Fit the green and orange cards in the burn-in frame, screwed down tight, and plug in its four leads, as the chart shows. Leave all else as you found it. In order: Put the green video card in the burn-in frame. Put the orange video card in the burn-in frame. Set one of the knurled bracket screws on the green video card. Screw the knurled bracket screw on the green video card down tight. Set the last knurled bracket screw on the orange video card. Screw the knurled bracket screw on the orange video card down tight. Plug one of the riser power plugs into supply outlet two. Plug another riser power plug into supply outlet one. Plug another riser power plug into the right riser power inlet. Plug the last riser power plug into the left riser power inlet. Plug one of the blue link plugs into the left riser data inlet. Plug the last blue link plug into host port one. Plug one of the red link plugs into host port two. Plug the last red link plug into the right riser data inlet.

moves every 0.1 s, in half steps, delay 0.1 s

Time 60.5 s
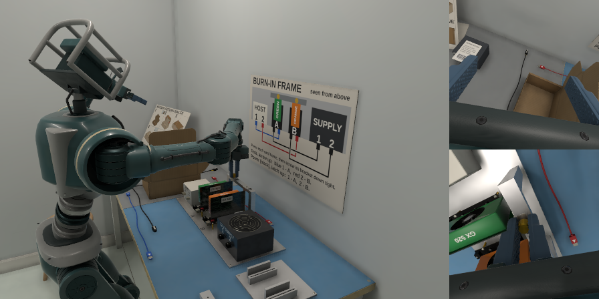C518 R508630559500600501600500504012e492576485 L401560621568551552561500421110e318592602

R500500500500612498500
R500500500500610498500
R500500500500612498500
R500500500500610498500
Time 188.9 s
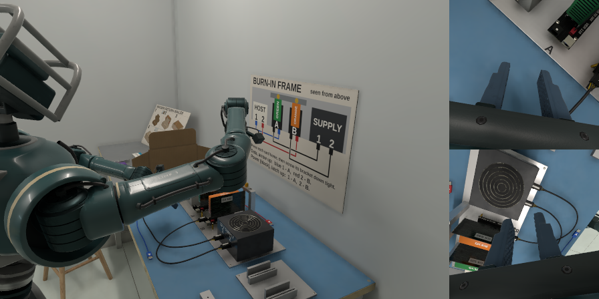C518 R507597478500600500451500413026e499561406 L443649533529577557589501454036e356599525

L445504534500462500500
L447502534500462500500
L448502536500462500500e488496503
L447504534500462500500
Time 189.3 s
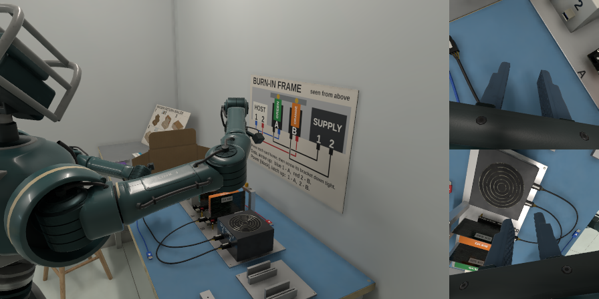C518 R507597478500600500451500413026e499561406 L431650541512577563598500481036e353600526

L449504532500464500500
L447504534500462502500
L447504532500462502500e490486505
L447504532500462500500e491480507
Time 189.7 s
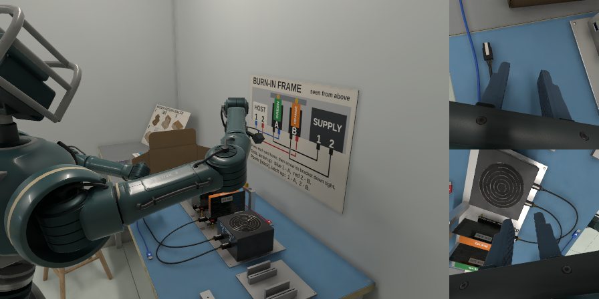C518 R507597478500600500451500413026e499561406 L419650548494577564600500509036e350599526

L449510532500462500500e493480507
L453522527500466500500e494488505
L468530518500478500500e498500500
L487530507500490500500
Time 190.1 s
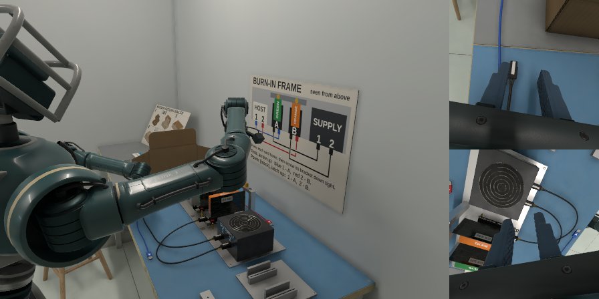C518 R507597478500600500451500413026e499561406 L409654554478577560594500535036e348596527

L496520502
hold
hold
hold
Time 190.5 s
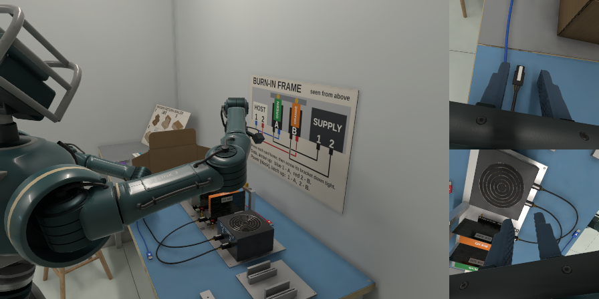C518 R507597478500600500451500413026e499561406 L408657555476577560593500537036e349597527

L500522498500500500487
L500544496500498500500
L500544498
L500528500
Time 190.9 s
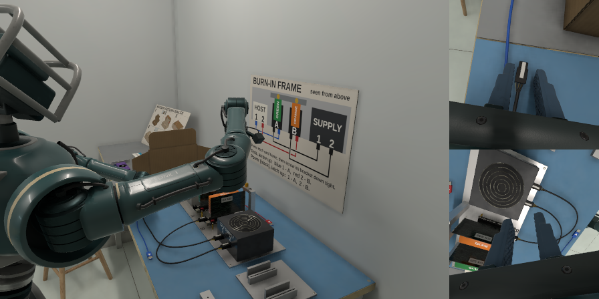C518 R507597478500600500451500413026e499561406 L407664554475576560593500538023e350600526

L500514498
hold
hold
L500504498498500500477
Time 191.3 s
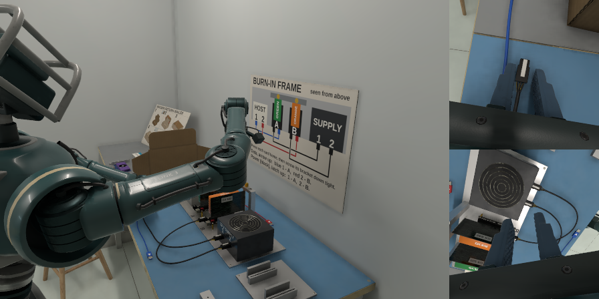C518 R507597478500600500451500413026e499561406 L408665554476576560593500538023e350601525

hold
hold
hold
hold
hold
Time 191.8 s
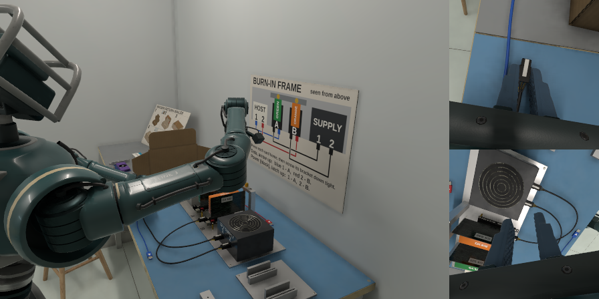C518 R507597478500600500451500413026e499561406 L407665554475576560593500538014e350601525

L502484500
L504462496
L505436493500502500500
L509424489500506500500
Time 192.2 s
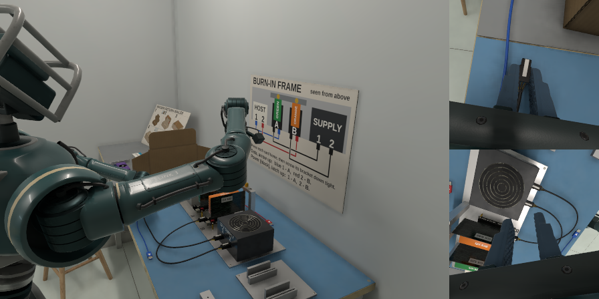C518 R507597478500600500451500413026e499561406 L408658553476577560593500537014e349598526

L521442488500518500500
L533466488500530500500
L539486490500536500500
L539498492500538500500
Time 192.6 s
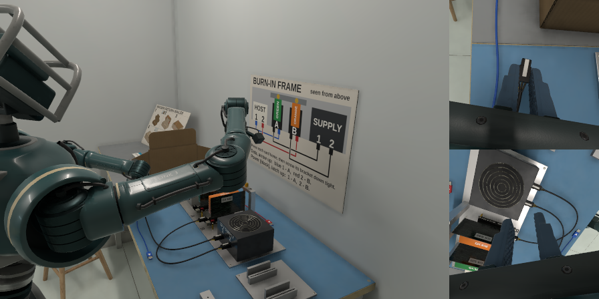C518 R507597478500600500451500413026e499561406 L415649551488577563598500518014e349595528

L539502490500538500500
L537502490500536500500
L539500490500536498500e496490502
L539500488498538498500e496490502
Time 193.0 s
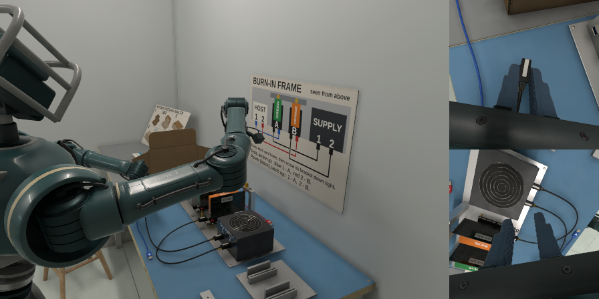C518 R507597478500600500451500413026e499561406 L423649548506577563600500491014e348593528

L539502488498538500500e496492502
L539502488500536500500e498494502
L539500488500536500500
L539500486500538500500
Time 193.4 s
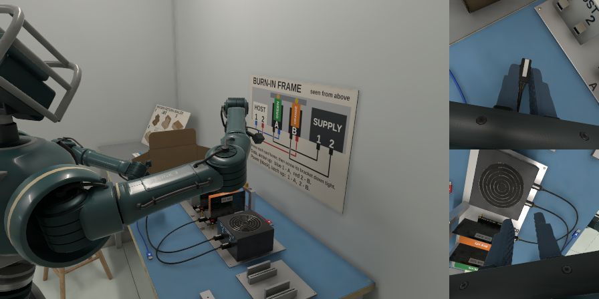C518 R507597478500600500451500413026e499561406 L432650546523578559593501463014e348592528

L537500486498536498500
L537502486498536498500
L537500486500538500500
L537500486500538500500
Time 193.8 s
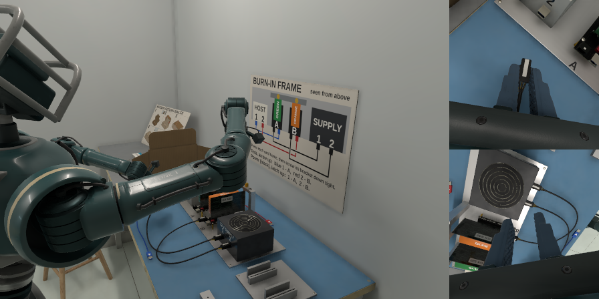C518 R507597478500600500451500413026e499561406 L440650543538578550579500439014e347591529

L539500486500538500500
L536502484498536500500e508486503
L536504484498536500500
L539506486500536500500
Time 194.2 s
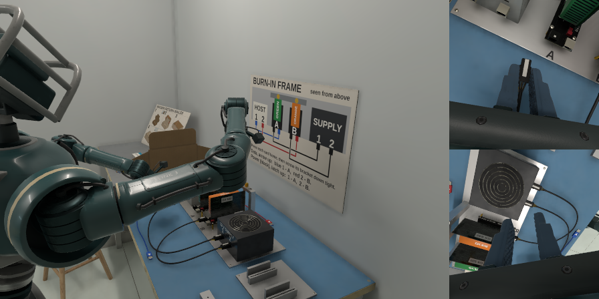C518 R507597478500600500451500413026e499561406 L448650540550579537559500419014e349589529

L544522493500530500500
L545534503500520500500
L533534506498510500500
L521524506
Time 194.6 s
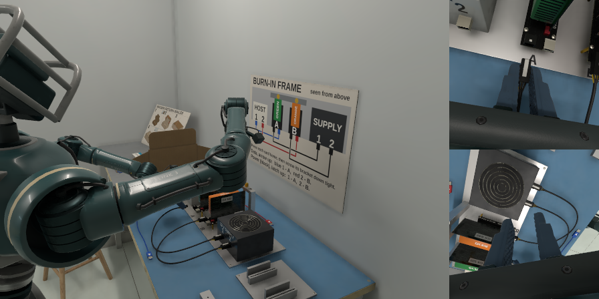C518 R507597478500600500451500413026e499561406 L457656540555579528545500411014e356591528

L510512503
L502504502
hold
hold
hold
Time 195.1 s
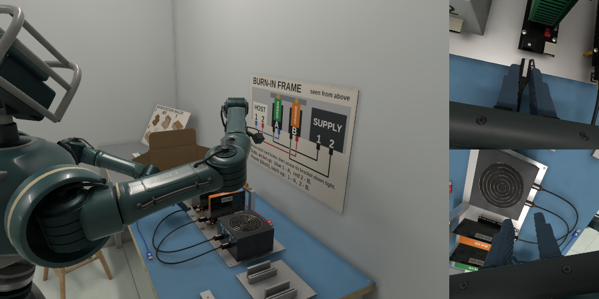C518 R507597478500600500451500413026e499561406 L458658540555579528545500411014e357592528

L504498504504502498500
L511498507506502495500
L513498507
L511500505502500500500
L511500505
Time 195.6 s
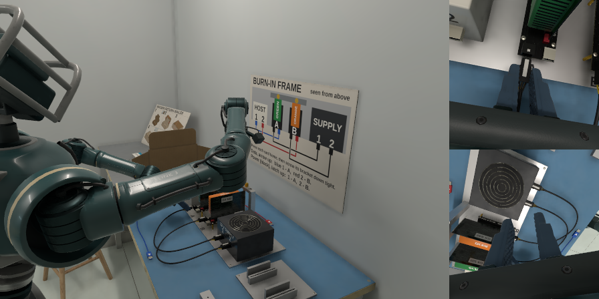C518 R507597478500600500451500413026e499561406 L460657542557577529544501410014e358593527

L511500507
L513500507
L515500506
L515500506
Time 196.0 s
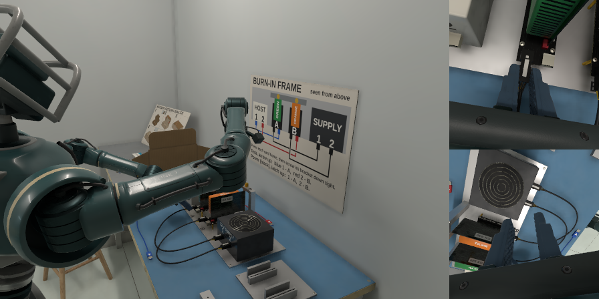C518 R506596478500600500451500413026e499561406 L462657542556578529544502410014e360592527

hold
hold
L515500508
L519500510
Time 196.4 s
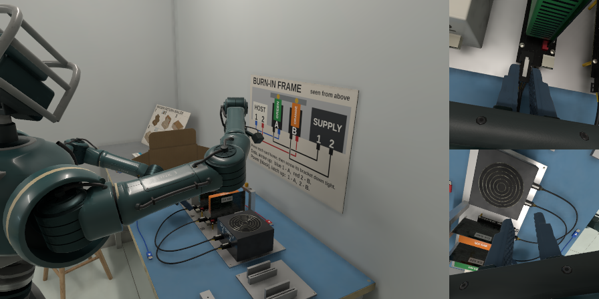C518 R506596478500600500451500413026e499561406 L462657543555578529544502410014e361592527

L523500512502500496500
L528500513
hold
L517500508
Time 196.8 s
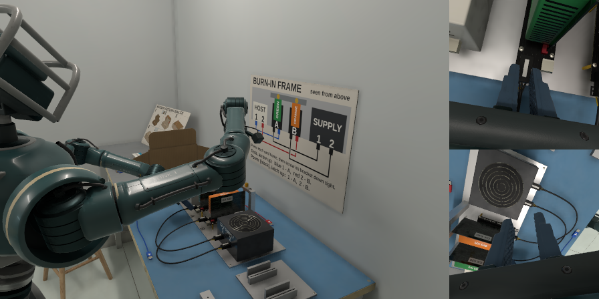C518 R506596478500600500451500413026e499561406 L463657543555578529544502410014e362592527

L506500503
L496500498
L496500496
L496500496
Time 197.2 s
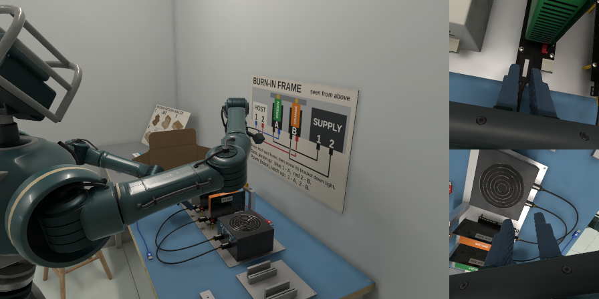C518 R507597478500600500451500413026e499561406 L463658543557577530544502410014e361593527

hold
hold
L496498496498500500510
L496498496498500500504
L496498498
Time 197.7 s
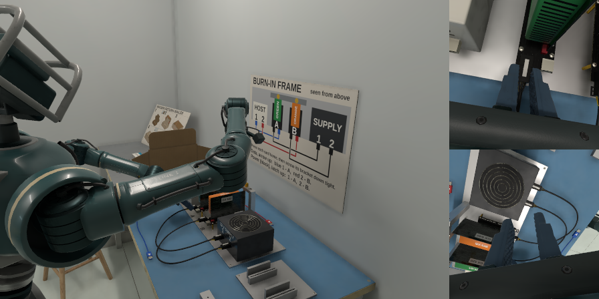C518 R507597478500600500451500413026e499561406 L462657543557577529544501410023e360593527

L494492497e496486504
L485480492e487480507
L470460479502504500500e465478510
L456450469502510502500
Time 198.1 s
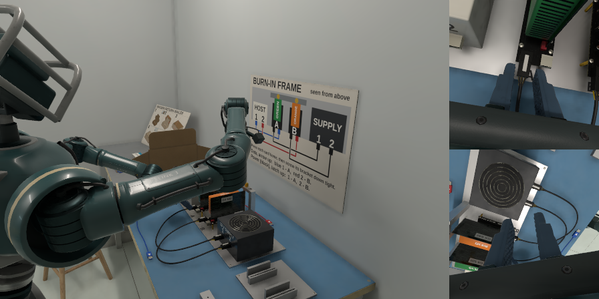C518 R507597478500600500451500413026e499561406 L460654541557577529544501410023e356590528

L463464458500522500500
L478488450498532500518
L484502447498538500500
L486502449500538500500
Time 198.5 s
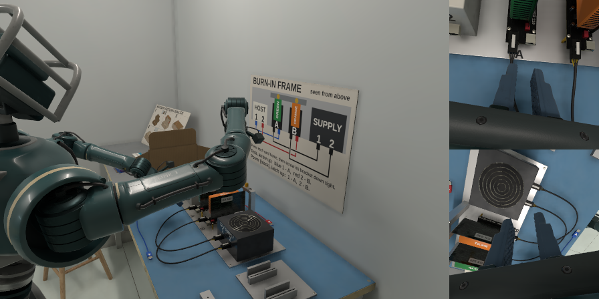C518 R507597478500600500451500413026e499561406 L453648531561577518527501404027e348586530

L484502449500538500500
L484502449500538500500
L484502447498538500500
L484502447498538500500e494482503
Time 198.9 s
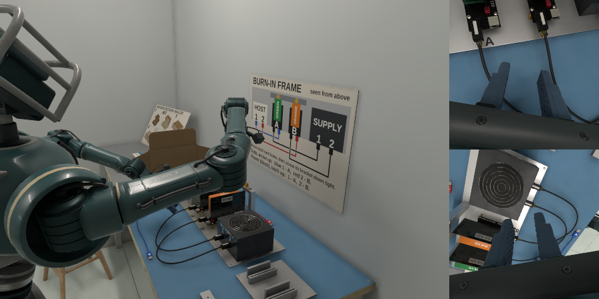C518 R507597478500600500451500413026e499561406 L450649520564577500498502400036e344584530

L484500449500538500500
L484502449500538500500
L482502450500538500500
L480502448498538500500
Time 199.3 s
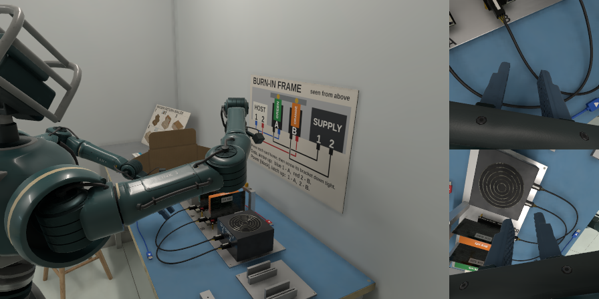C518 R507597478500600500451500413026e499561406 L447649509562577482471501404036e344582530

L480502450498538500500
L482502450500538500500
L482502450500538500500
L480502450500538500500
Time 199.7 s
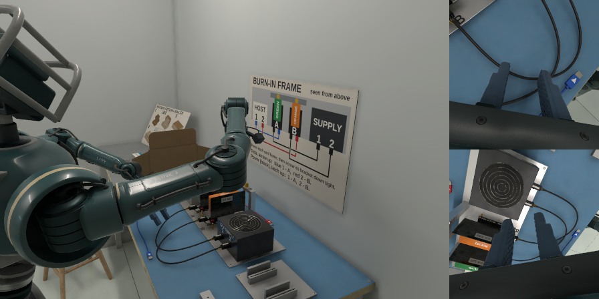C518 R507597478500600500451500413026e499561406 L443649498554577465445501416036e344584530

L481502452500538498500
L481502452500538498500
L478502450498538500500
L479502452498538500500
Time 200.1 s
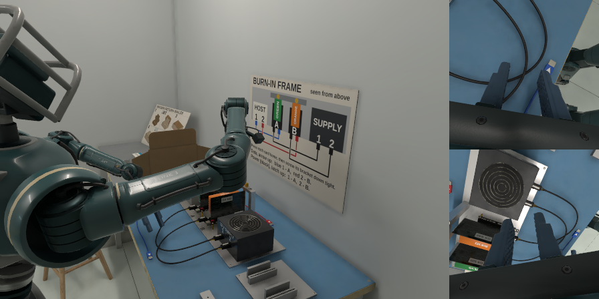C518 R507597478500600500451500413026e499561406 L439650487542577451424501435036e347587530

L479510452500538500500
L481520456500534500500e528510497
L489528471500522500500
L495530489500510500500
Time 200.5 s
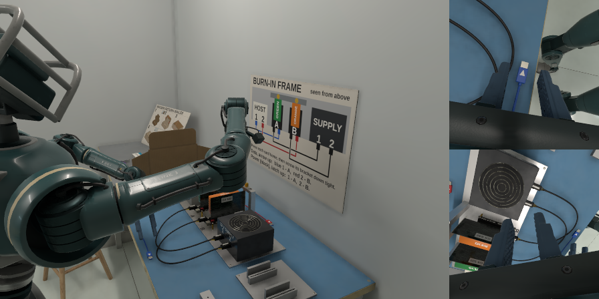C518 R507597478500600500451500413026e499561406 L435653477528577442410500457036e352589529

L498520498
hold
hold
hold
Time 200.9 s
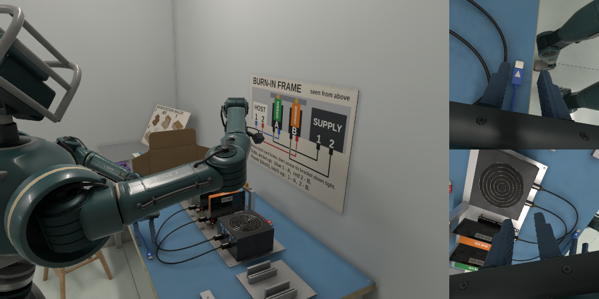C518 R507597478500600500451500413026e499561406 L434657477526577441408500460036e352591528

L500500500
L502504500500500500487
L504526498500498500500
L508546497500496500500
L506544497
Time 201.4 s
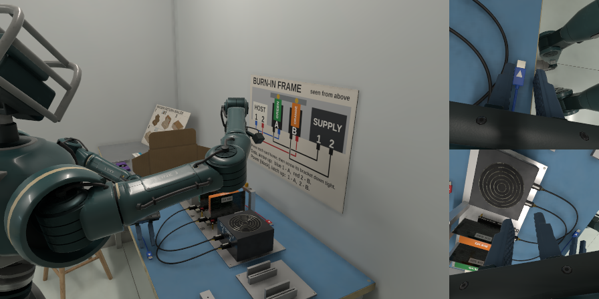C518 R507597478500600500451500413026e499561406 L435662476527577442409500459023e353594528

L502530500500498500500
L500516500
hold
hold
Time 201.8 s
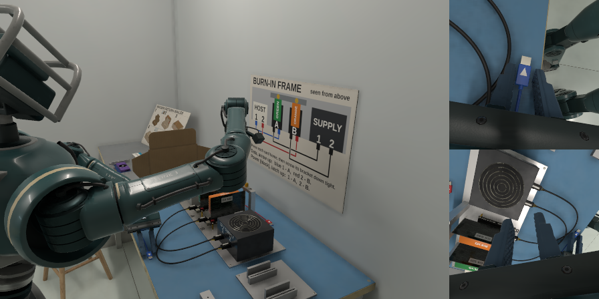C518 R507597478500600500451500413026e499561406 L435666476527577442409500458023e354596527

L500500500500500500477
hold
hold
hold
hold
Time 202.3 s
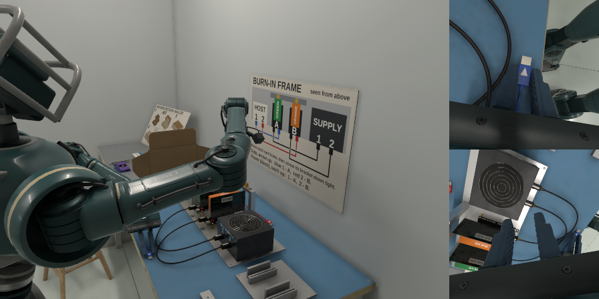C518 R507597478500600500451500413026e499561406 L435666476527577442409500458015e354596527

hold
L498482502
L497460506
L497438510500498500500
L498428516500494500500
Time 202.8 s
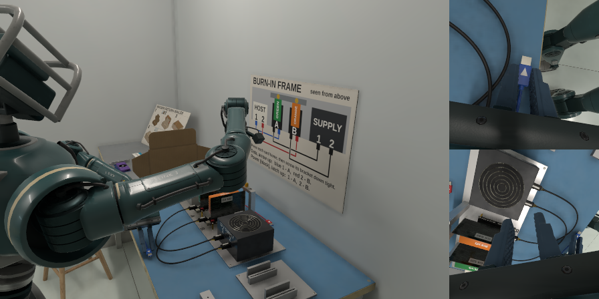C518 R507597478500600500451500413026e499561406 L435660477528577442409500457015e352592528

L505442528500484500500
L514466537500472500500e479472506
L520486540498466500500
L520496540498464500500
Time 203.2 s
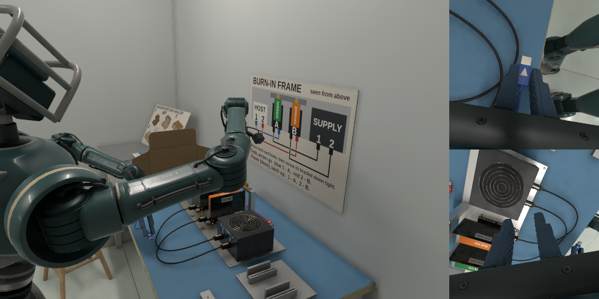C518 R507597478500600500451500413026e499561406 L437649484537576447417501444015e347586530

L518502540500462500500
L518500540500462500500
L518500540500464500500
L518502540500464500500
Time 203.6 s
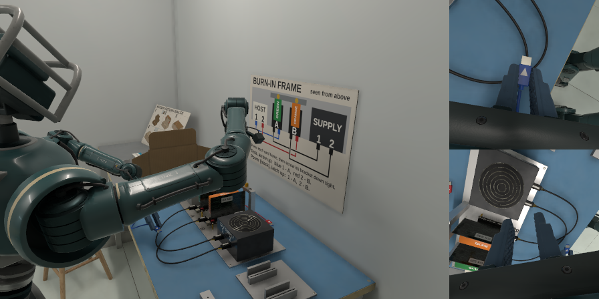C518 R507597478500600500451500413026e499561406 L441649492550576458436500423015e344585530

L518502540500464500500
L519502542500464500500
L517502542500462500500
L517500544500462500500
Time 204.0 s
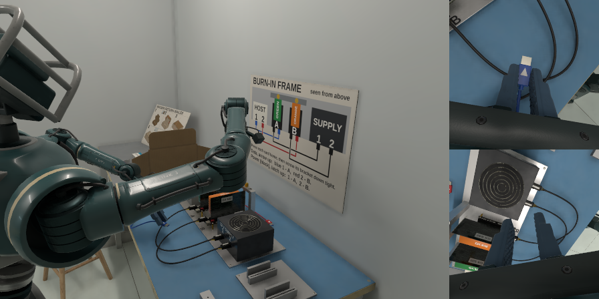C518 R507597478500600500451500413026e499561406 L445650501559576473459500409015e343583530

L517500542500464500500e506490501
L517502542502464502500e508496501
L517502542500462502500
L515500543500462500500
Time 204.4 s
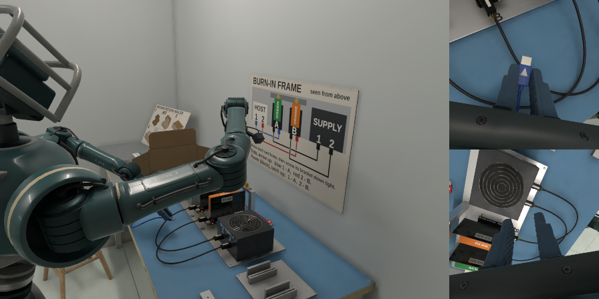C518 R507597478500600500451500413026e499561406 L448650511564576490485500401015e345583530

L515500543500462498500
L515500543500462498500
L515500543500464500500
L515500545500464500500
